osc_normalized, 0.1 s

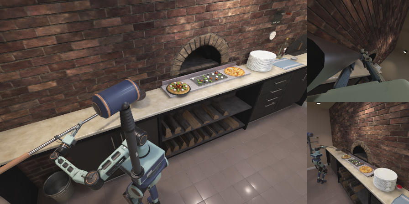R 497 167 143, 36 -91 20, -56 -4 83, 21. Base. Camera -581 487 1030, 54 -59 -60, -76 -64 -5

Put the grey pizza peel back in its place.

[0.000, 0.000, 0.000, 0.000, 0.000, 0.000, 0.82, 0.065, 0.105, -0.060]
